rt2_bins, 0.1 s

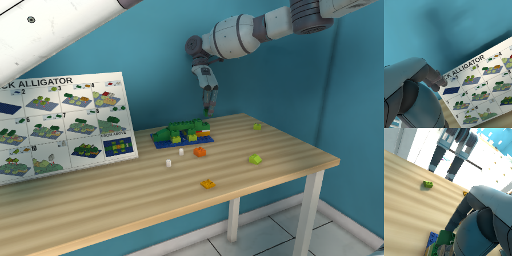R 721 -169 851, -4 3 -100, -93 37 4, 13, tips 22 35 152, 23 81 154, 9 55 79. L 637 451 1132, 0 0 -100, -100 0 0, 119, tips 21 14 152, 30 -130 154, 6 -130 154. Base. Camera -151 461 1199, 78 -50 -37, -53 -85 1

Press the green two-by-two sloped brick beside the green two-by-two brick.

0 130 129 123 128 128 133 255 128 128 128 128 128 128 128 128 128 128 128 128 128 128 128 0 128 128 128 128 128 128 128 128 128 128 128 128
